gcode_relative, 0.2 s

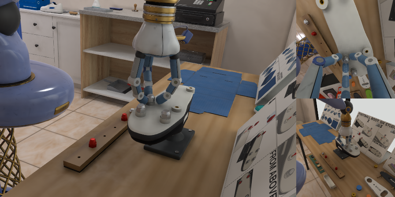R 516 -31 148, -1 0 -100, 60 -80 0, 22, tips 0 -19 147, 17 9 147, -16 9 146. Base. Camera 703 -518 356, -34 86 -38, 91 40 8

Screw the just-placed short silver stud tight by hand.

G91 G1 X0.0 Y0.0 Z0.0 A0.0 B0.0 C0.0 S13.5
M100 (thumb) 0.0 4.4 0.0
M100 (index) -5.1 -2.0 0.0
M100 (middle) 4.1 -2.1 0.0
